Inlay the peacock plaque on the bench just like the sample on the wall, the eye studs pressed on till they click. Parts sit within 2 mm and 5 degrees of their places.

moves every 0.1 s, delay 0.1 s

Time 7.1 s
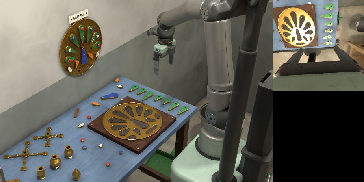C534 R532717625500600500560500580110e567618551

hold
R500503500
R500507500
R501515500
R502523500
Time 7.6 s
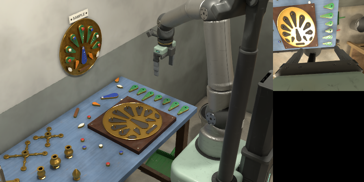C534 R532719625500600500560500580110e566619552

R511532501500501500500
R525538502500502500491
R538542503500503500500
R546545504500504500492
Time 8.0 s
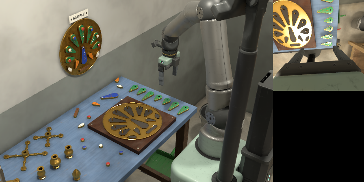C534 R539734625500600500562500579101e564620557

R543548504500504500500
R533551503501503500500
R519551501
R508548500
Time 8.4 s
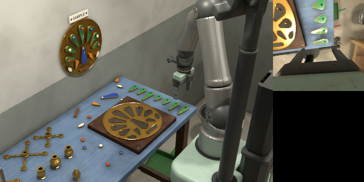C534 R556757627500600500566500575093e563625570

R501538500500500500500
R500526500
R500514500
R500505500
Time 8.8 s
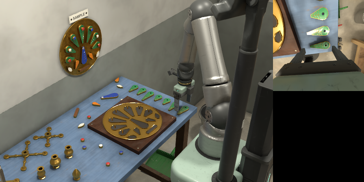C534 R557772627500600500566500575093e561633583

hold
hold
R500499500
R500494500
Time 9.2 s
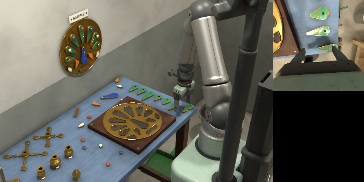C534 R557772627500600500566500575093e561633584

R500489500
R502485501
R505484504
R510493507500501500500
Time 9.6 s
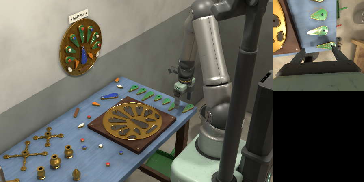C534 R558767627500600500566500575093e561631581

R513504509
R513512509
R511515508
R507513505
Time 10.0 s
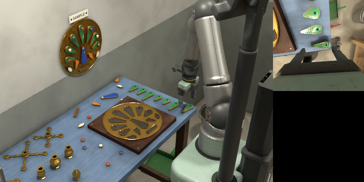C534 R563769631500600500566500575093e564632583

R503509502
hold
R500501500
hold
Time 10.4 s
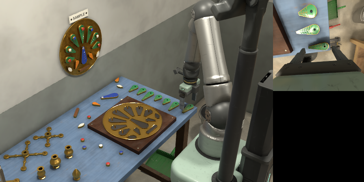C534 R564772632500600500566500575093e564635587

hold
R500505500
R500509500
R500512500
R500511500
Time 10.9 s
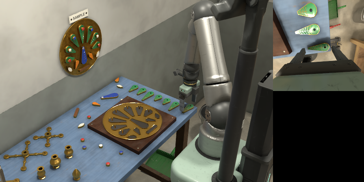C534 R564775632500600500566500575093e564636589

R500509500
R500506500
R500503500
R500501500500500500460
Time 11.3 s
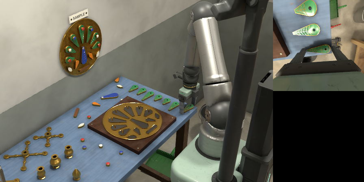C534 R564779632500600500566500575093e564638592

R500501500500500500460
R500500500500500500460
R500500500500500500490
R500499500500500500490
R500494500500500500490
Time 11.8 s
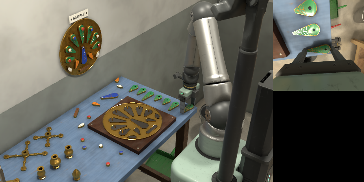C534 R564779632500600500566500575083e564639592

R499487500
R494478498500496500500
R486472495500490500500
R472474490500481500500
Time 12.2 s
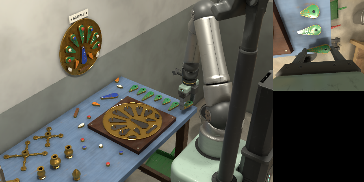C534 R562771631500600500563500578083e564635588

R458480485500471499500
R448489482500463499500
R442496480499460500500
R440499479499459501500
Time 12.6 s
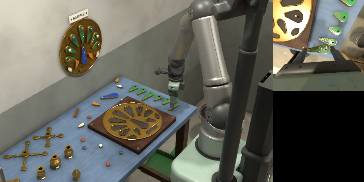C534 R543764624501600500520500598083e560630578

R441500479500458501500
R441500479500458500500
R440500479500459500500
R440500479500459501500
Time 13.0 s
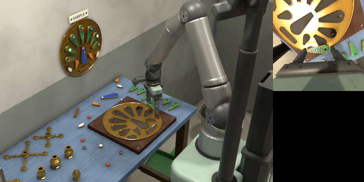C534 R516764615501600500457501590083e552631576

R441500479500458501500
R442500479500459500500
R445501480500462500500e476513502
R456503484500469501500e479513503
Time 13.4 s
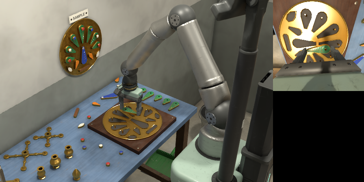C534 R490765606501600500412501547083e542636577

R468505489500478501500
R482506494500488501500
R493505497500495500500
R499502499
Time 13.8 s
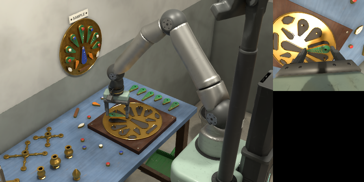C534 R478767601500600500402500519083e535641579

hold
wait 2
R501501500
R501503499500500501500
R501504499
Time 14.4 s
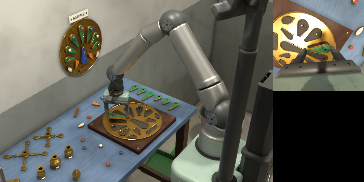C534 R478768601501600500402500519083e534641579

R500504500
R500505500
R500505500
R500505500
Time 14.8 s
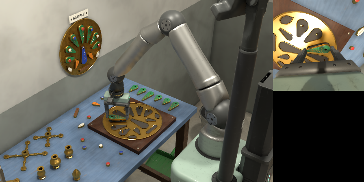C534 R478770601500600500402500519083e533642580

R500505500
R500505500
R500504500500500500510
R500502500500500500505
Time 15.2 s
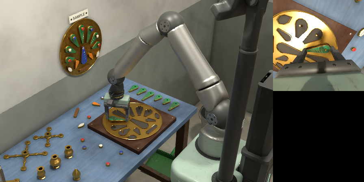C534 R478772601500600500402500519083e532644581

hold
hold
hold
hold
R500494500
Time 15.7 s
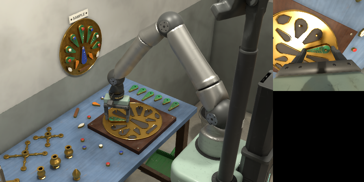C534 R478773601500600500402500519088e532644581

R499488500
R495483500500502500500
R486482499500506500495
R470487498500512500500
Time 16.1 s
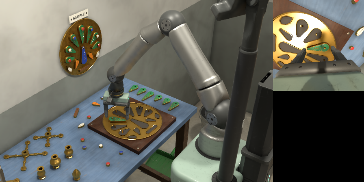C534 R477768601500600500402500520088e534642579

R455494497500517500467
R445499496500522500500
R441501496500524500477
R443506496500522500500
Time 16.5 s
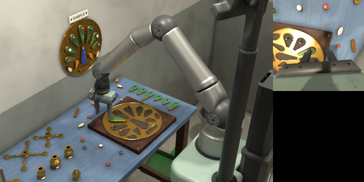C534 R459764600500600500410500544050e524647576

R450510497500520500500
R466513498500514500500
R482515499500507500500
R493513501500503501500
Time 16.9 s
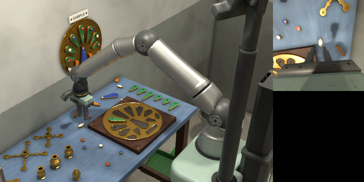C534 R438768598501600500427501568029e509660574

R498509500
R500505500
R500502500
hold
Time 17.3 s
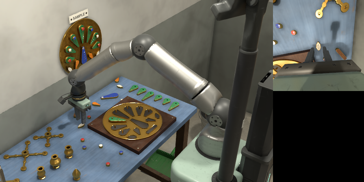C534 R436772599500600500429500570029e507664574

hold
R500504500
R500509499
R500512499
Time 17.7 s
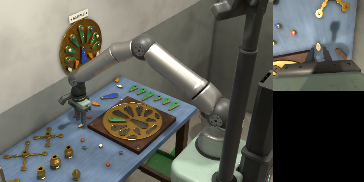C534 R436774599500600500428500570029e507664574

R500512500
R500509501
R500506500
R500503500
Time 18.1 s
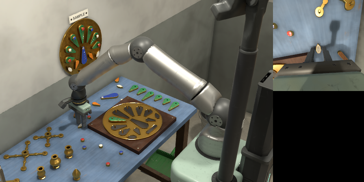C534 R436778599500600500428500570029e506667575

R500501500500500500471
R500500500
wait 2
R500499500
R500494500
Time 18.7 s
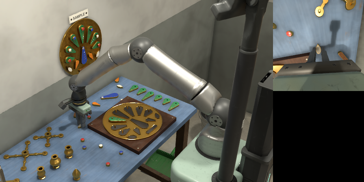C534 R436779599500600500428500570017e506667575

R501487499
R505479497500502500500
R512473495500505500500
R525474489500509499500
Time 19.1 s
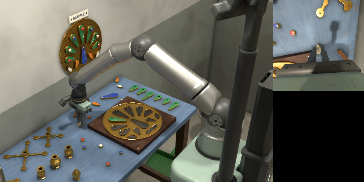C534 R437773598500600500429500571017e508663574

R538480483500514499500
R547488479500518500500
R552495477500520500500
R554499476500521499500
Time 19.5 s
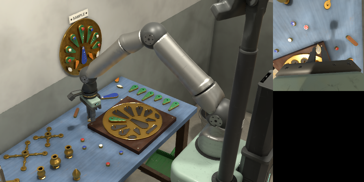C534 R452765591499600500445499584017e517647568

R555500476500521499500
R554500476499520499500
R553501477499520499500
R548503479500519500500
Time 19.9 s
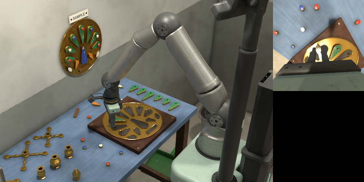C534 R476764580500600500474500597017e528635559

R542505481500516500500
R529508487500510499500
R516511493499506499500
R506511497
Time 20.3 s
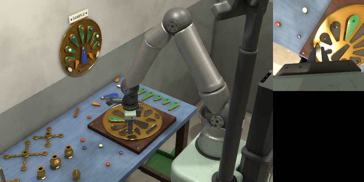C534 R494767572500600500497500600017e535629554

R502508499
R500504500
hold
hold
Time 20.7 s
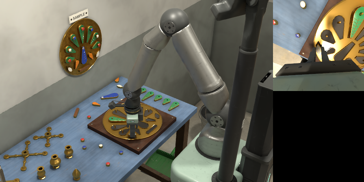C534 R496770571500600499500501600017e533631555

hold
R500501501501500500500
R500503502
R500504501
R500504500
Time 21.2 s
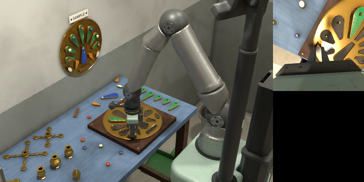C534 R496771572500600500500500600017e532631555

R500504499
R500503500500500500510
R500502500500500500507
hold
